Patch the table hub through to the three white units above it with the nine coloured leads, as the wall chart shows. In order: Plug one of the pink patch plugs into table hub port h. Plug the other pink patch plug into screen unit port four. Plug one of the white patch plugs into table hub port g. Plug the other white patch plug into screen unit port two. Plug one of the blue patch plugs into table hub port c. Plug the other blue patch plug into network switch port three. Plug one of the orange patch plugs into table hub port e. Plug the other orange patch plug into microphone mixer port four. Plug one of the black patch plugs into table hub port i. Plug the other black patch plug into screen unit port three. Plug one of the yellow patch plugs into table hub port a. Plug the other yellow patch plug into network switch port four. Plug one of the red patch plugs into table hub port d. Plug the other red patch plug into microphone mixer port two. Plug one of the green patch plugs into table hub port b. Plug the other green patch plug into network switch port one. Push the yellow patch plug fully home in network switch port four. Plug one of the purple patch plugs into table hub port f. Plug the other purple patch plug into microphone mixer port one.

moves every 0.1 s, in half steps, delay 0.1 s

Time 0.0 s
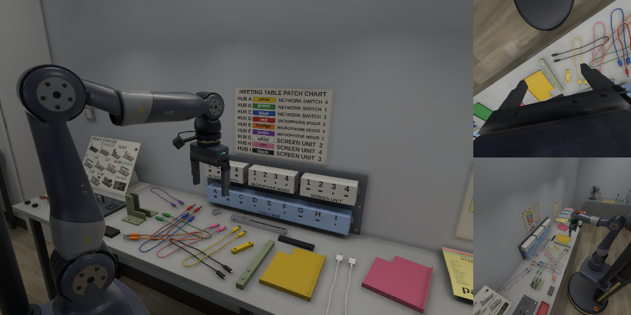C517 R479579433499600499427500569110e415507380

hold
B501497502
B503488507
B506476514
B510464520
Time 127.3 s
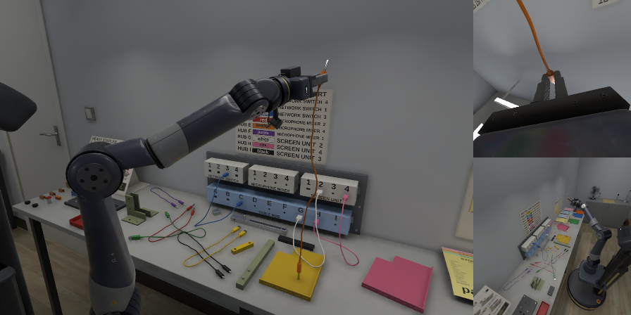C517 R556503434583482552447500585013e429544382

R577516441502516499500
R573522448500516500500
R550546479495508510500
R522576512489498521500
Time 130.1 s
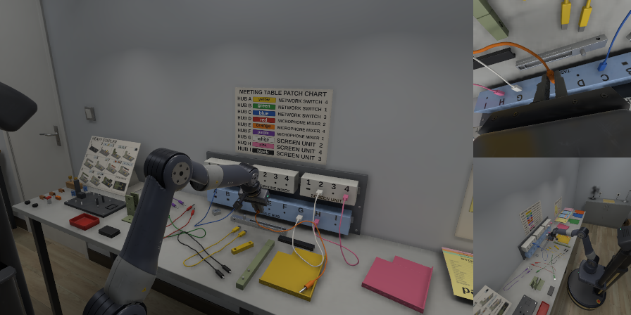C517 R521636506524585546412500547013e455557416

R516542542
R518526536
R511512521
hold
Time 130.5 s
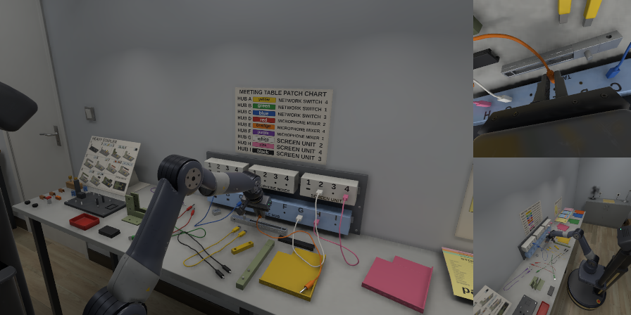C517 R524645515524585547412500547013e461563425

hold
hold
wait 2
R499496498
R498496497
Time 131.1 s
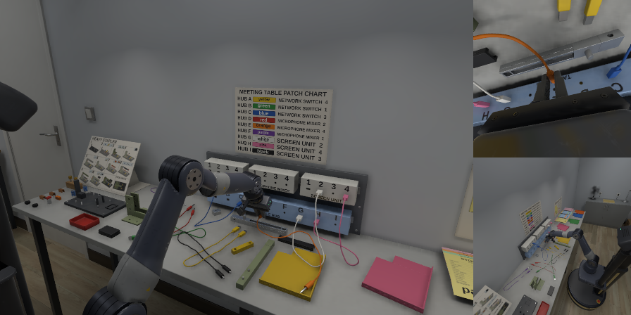C517 R524645515524585547412500547013e461564426

hold
hold
hold
R506496501
R512494504498500501500
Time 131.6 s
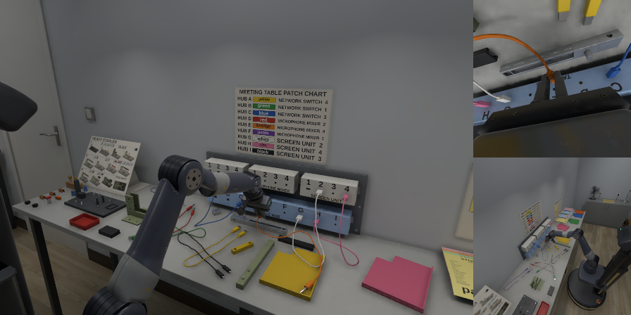C517 R524645515524585547412500547013e461564426

R515494505
R515494505498502501500
R510498505
R507500507
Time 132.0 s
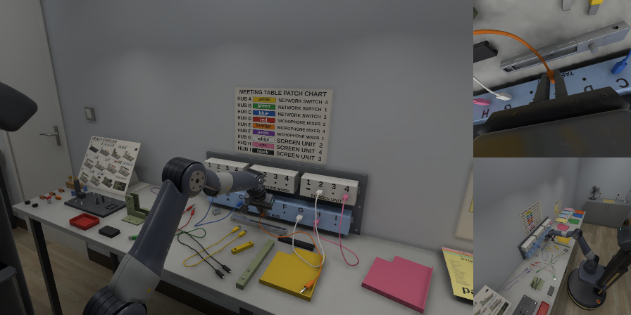C517 R528644517524586545412500548013e463566428

R504502507
R504502507
R503500505
R504498507
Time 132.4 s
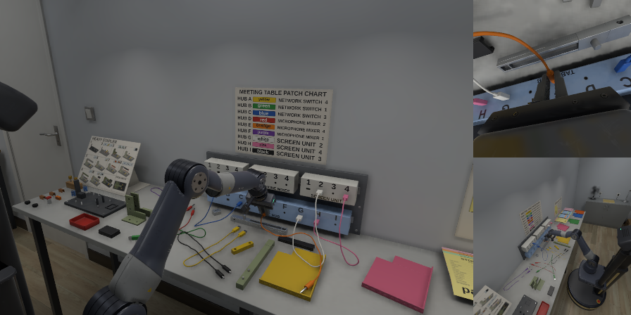C517 R529645519524586545412500548013e464568429

R506498513
R510498520
R512498523
R513498525
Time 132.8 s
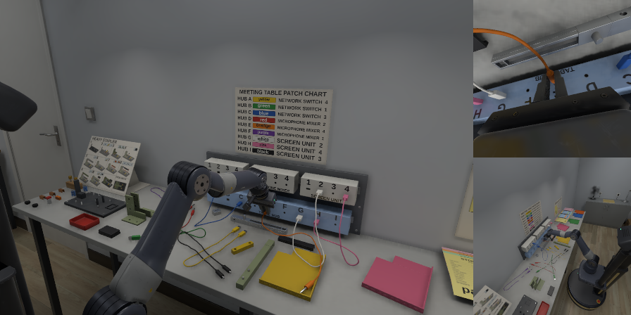C517 R530645522524586545412500548013e465570431

R514498527
R517498532
R514498527
hold
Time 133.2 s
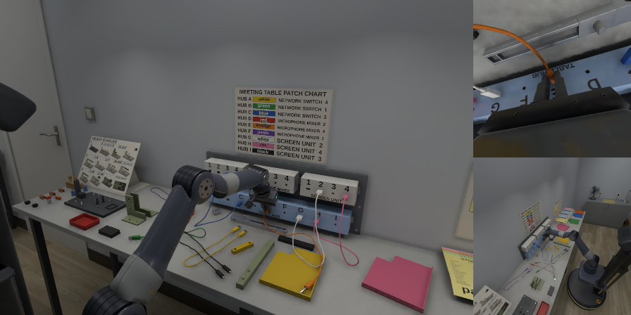C517 R532645525523587543412500548013e468575435

hold
R504498507
R499498498
R498498497
R498498497
